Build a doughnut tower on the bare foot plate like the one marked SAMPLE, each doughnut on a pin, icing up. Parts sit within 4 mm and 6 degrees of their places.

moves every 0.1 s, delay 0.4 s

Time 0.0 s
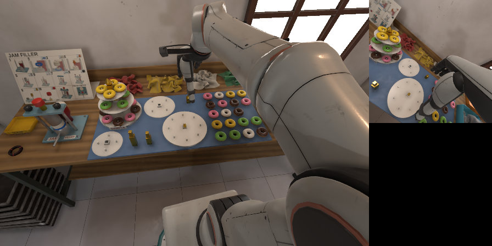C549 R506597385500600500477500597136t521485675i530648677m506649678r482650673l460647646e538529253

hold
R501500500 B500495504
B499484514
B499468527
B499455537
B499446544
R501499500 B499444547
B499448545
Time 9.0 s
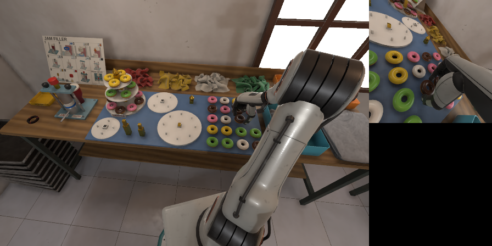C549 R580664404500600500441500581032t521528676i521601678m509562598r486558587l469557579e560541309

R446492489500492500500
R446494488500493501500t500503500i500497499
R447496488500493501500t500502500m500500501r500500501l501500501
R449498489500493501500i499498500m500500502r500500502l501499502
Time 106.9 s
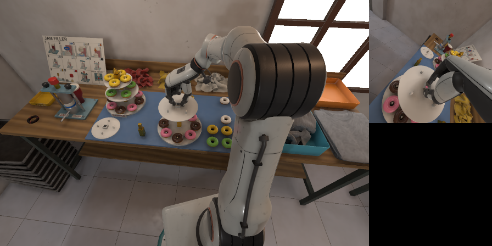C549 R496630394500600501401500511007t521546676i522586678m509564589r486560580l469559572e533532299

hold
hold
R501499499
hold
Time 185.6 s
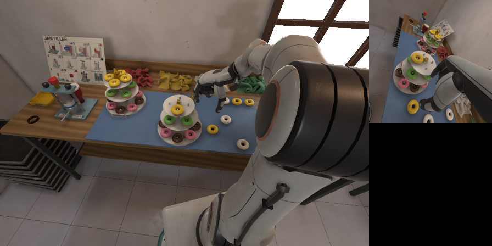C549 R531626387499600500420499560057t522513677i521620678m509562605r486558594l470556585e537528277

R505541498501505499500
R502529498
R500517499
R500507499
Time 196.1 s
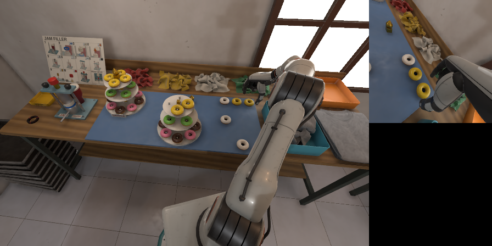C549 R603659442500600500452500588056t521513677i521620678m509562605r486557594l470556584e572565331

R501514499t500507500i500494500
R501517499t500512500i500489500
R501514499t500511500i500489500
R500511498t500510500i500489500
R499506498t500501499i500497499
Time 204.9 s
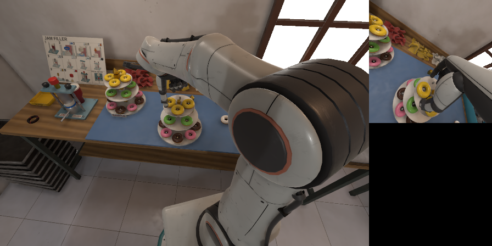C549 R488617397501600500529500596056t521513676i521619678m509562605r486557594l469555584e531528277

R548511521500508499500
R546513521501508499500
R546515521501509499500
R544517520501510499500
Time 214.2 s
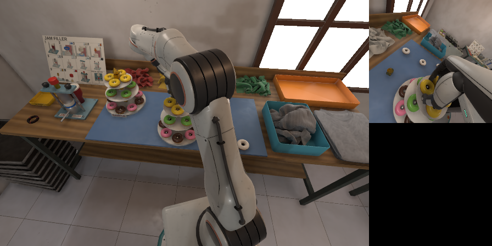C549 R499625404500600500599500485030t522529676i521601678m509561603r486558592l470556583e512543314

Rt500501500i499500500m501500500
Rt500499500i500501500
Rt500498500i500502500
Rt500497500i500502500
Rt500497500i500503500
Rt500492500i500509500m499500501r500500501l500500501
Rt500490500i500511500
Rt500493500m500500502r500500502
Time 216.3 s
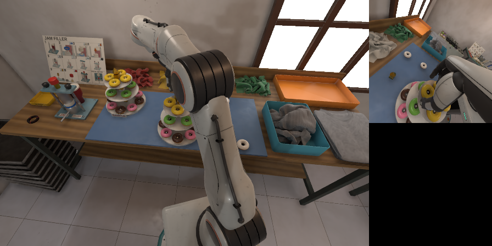C549 R501620411500600500599500488050t521517677i521615678m509562605r486557594l470555585e512545317

R517531535502492500500
R514533533502493500500
R512531526502495500500
R507527515502497501500
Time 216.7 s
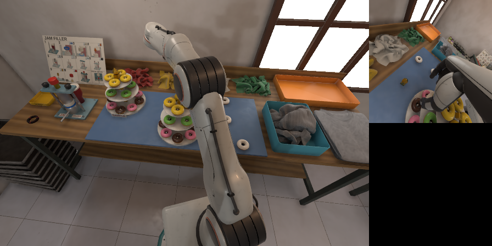C549 R510633430500600499600500501050t521517677i521615678m509562605r486557594l470555585e512557331

R503520506
R501511501
R500504499501500500500
hold
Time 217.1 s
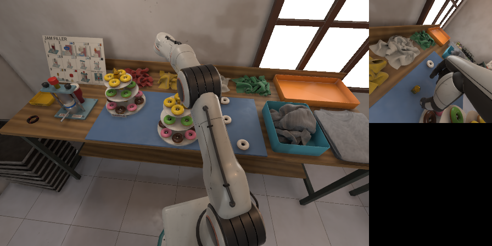C549 R515647443500600499599500510050t521517677i521615678m509562605r486557594l470555585e513565338

hold
hold
R501509500t500506500i500495500
R501519500
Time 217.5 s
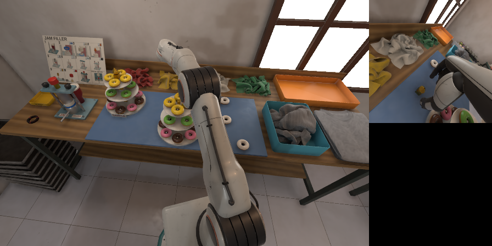C549 R515651444500600500599500511050t521517677i521615678m509562605r486557594l470555585e513566339

R501524500t500505500i500495500
R500521500t500504500i500494500
R500514499t500504500i500494500
R501507498t500504500i500494500
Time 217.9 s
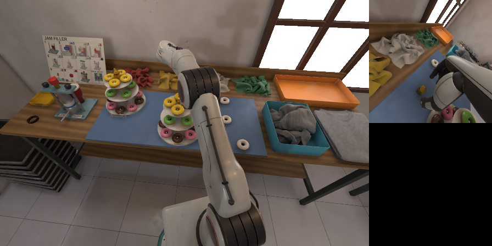C549 R515654444500600500599500511045t521521677i521612678m509562605r486557594l470555585e513566339

R501501499t500504500i500494500
Rt500504500i500493500
Rt500504500i500493500
Rt500504500i500493499
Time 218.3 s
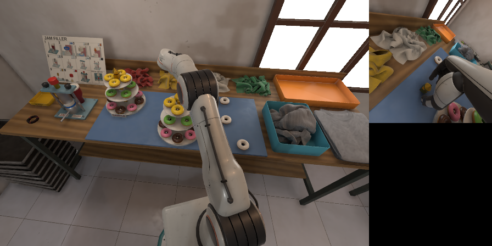C549 R515662444500600500599500511036t521526677i522605678m509562605r486557594l470555585e512569341

Rt500504500i500493499
Rt500504500i500494500
Rt500505500
Rt500505500i500496500
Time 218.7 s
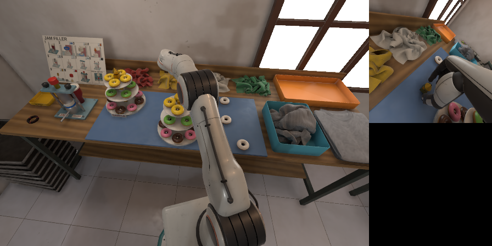C549 R515662444500600500599500511027t521531677i522597679m509562605r486557594l470555585e512569341

Rt500505500i500494500
Rt500505500i500494500
Rt500505500i500494500
Rt500503499i500497499l500500499
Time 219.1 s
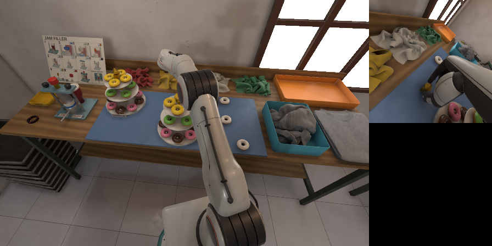C549 R515662444500600500599500511019t521536677i522591678m509562605r486557594l470555585e512569341

Rt500507498i501493497m500500497r500500497l500501497
R500499499t501511497i502490496m500499495r500500496l501501496
R500493499m500500495r500500496l501501496
R501485499m500500495r500500496l501501496
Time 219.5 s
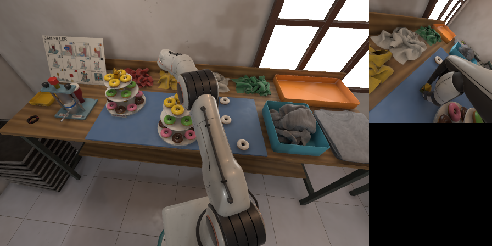C549 R515662444500600500599500511013t521539677i522586679m509562605r486557594l470555585e512569341

R501474499m500500496r500500496l501501497
R500465498t501510498m500500496r500501496l500501497
R498456493m500500496r500501496l500501497
R496452487m500500496r499501496l500501497
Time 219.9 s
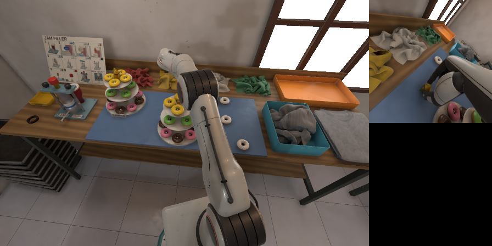C549 R515661444500600500599500511012t521540676i523585678m509562600r486557589l470556580e512569341

R494450481m500500496r499501496l500501497
R493453476m500500496l500501497
R490457470m500501497r500502498l500501498
R488460465
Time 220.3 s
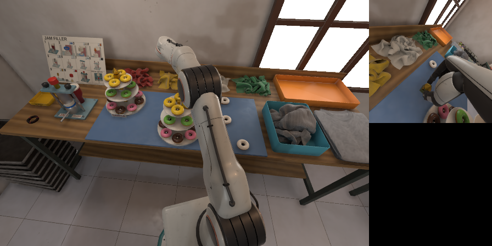C549 R515645442500600500599500511012t521540677i523585678m509562595r486558584l470558576e513564337

R488464462499500499500m500502498r500502498
R487468459
R486472457
R485475456
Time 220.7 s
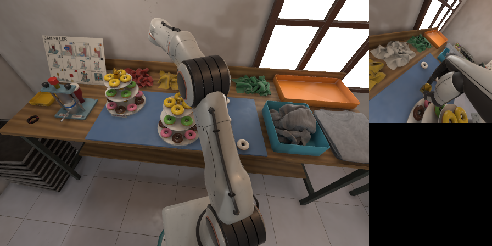C549 R510623429500600501599500511013t521540677i523585678m509563590r486560580l469559572e514549324

R485479456
R487485458
R489492462
R491498470
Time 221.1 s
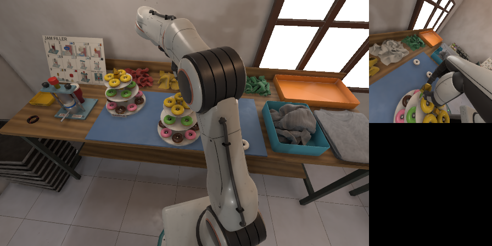C549 R505611414500600501599500511014t521540677i523585678m509565589r486561579l469560572e515541313

R494506481
R498511491
R500511497
R501506499
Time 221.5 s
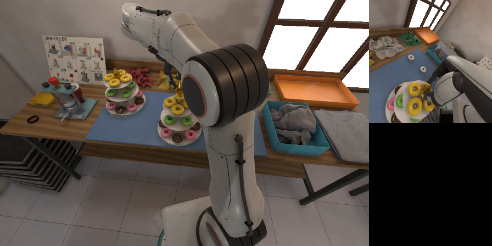C549 R498606396500600501599500511014t521540677i523585678m509565589r486561579l469560572e518534298

R501502499
hold
hold
hold
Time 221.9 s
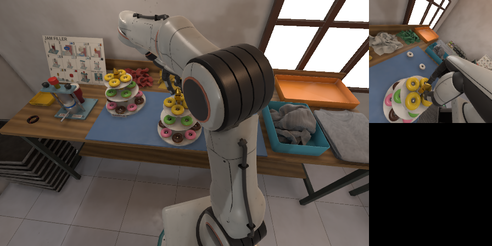C549 R497610394500600500599500511014t521540677i523585678m509565589r486561579l469560572e518534297

R502501500499502501500
R502503501499504502500
R502504501t502510498i500492498
R501503500500502501500
R501503499
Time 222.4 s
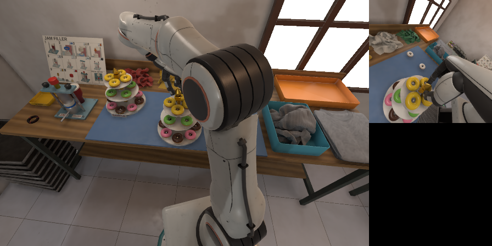C549 R497610393500600500599500511014t521540677i523585678m509565589r486561579l469560572e518534297

R501503499
R501503499
R501503499
hold
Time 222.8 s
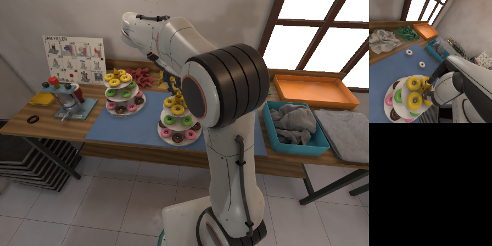C549 R497612394498600499600502506013t522541677i522586678m509565589r486561579l469560572e517534299

hold
hold
R501503499
R501506499
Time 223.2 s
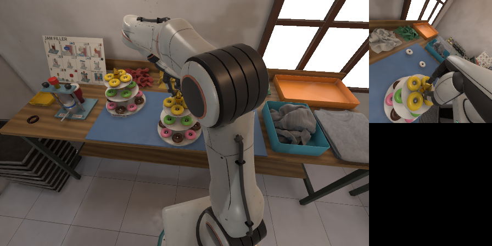C549 R498614394498600499600502506013t522541677i522586678m509565589r486561579l469560572e517534299

R501507499
R501504499
R501502499
hold
Rt501509498i502490497
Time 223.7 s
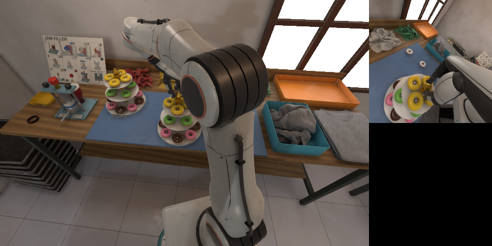C549 R498615394498600499600502506013t522541677i522586678m509565589r486561579l469560572e517535299

hold
Rt500507498i501493498
Rt500502499i500498499
Rt500499500i499501500
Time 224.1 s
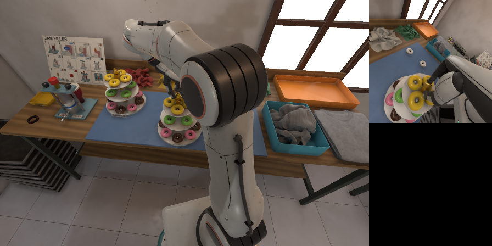C549 R498617394498600499600502506013t522541677i522586678m509565589r486561579l469560572e517535300

Ri499502500
Rt501499500i500502500
Rt501498500i500502500
Rt500495500i499507500m500499502r500499502l500499502
Rt499490500i499513500m500496506
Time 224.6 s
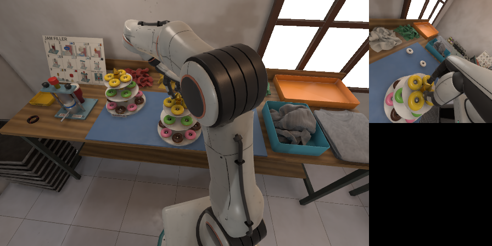C549 R498617394498600499600502506016t522539676i522587678m509565589r486561579l469560572e517535300

Rt499486500i499516500m500497511r500497508l501497507
Rt500484500i500517500m500499506r500498506l501498504
Rt500483500i500516500m499501509l501498507
Rt500483500i501516500r500500503l501499506
Rt500490500m500501505
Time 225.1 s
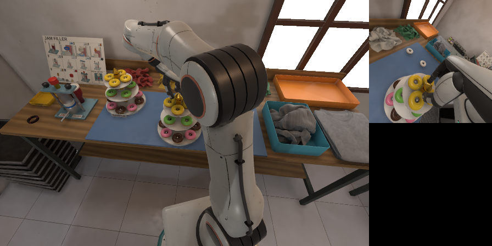C549 R498617394498600499600502506025t522533677i521596678m509562591r486560581l469559574e517535300

Rt500497500i500505500m500500502r500500503
Rt500501500r500500503l500500501
Rr500500503
R501498499
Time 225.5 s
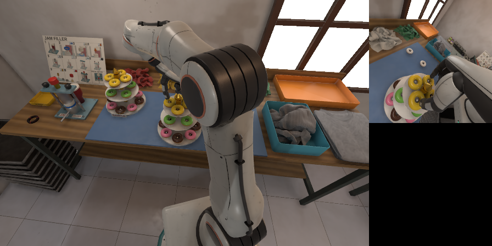C549 R498617394498600499600502506061t521509677i521621678m509562604r486558589l470555583e517535300

R501491499r500499502
R501483499
R502472495
R504464488
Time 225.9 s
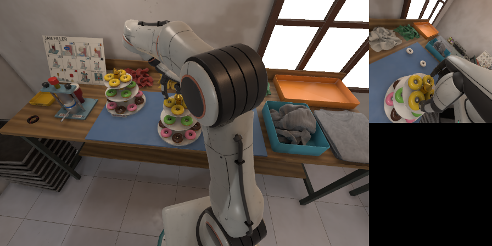C549 R498617394498600499600502506062t521509677i521624678m509562605r486558592l469555584e517535300

R509469473
R513479459
R516487451
R515491450
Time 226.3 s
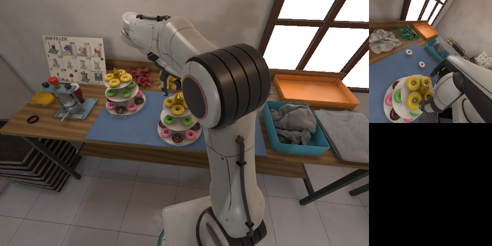C549 R498608392498600499600502506062t521509677i521624678m509562605r486557594l469555584e519533296

R515497452
R514501457
R510506470498500499500
R506509482
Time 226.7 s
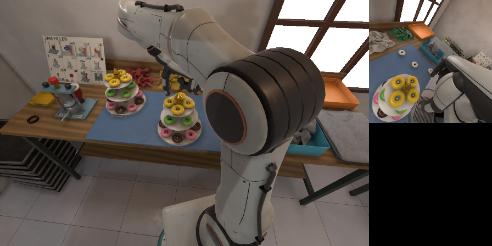C549 R503599375497600500600503506062t521509677i521624678m509562605r486557594l469555584e529528279

R502507492
hold
hold
R501500500
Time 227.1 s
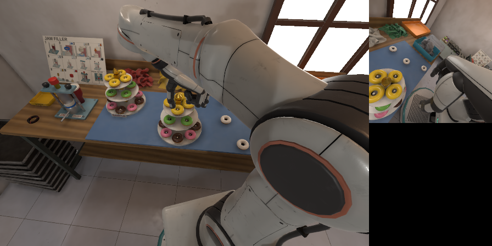C549 R508600360498600500600502507062t521509677i521624678m509562605r486557594l469555584e536527268

hold
hold
hold
R501500500
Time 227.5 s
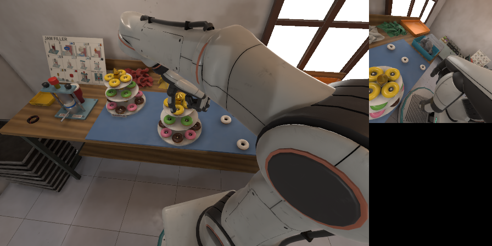C549 R508602358498600499600502507062t521509677i521624678m509562605r486557594l469555584e536527268

hold
hold
hold
hold
